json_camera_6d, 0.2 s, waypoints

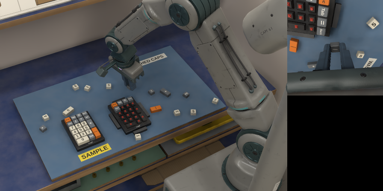R -45 -37 1471, 11 58 81, -71 -52 47, 17. Camera 1104, 3 -70 -72
{"arm": {"position": [-0.045, -0.037, 1.471], "rotation": [-0.698, 0.622, -0.356, -0.708, -0.525, 0.472], "gripper": 0.017}}

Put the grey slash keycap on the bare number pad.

{"arm": {"position": [-0.063, 0.001, 1.435], "rotation": [-0.827, 0.505, -0.248, -0.546, -0.616, 0.567], "gripper": 0.000}}
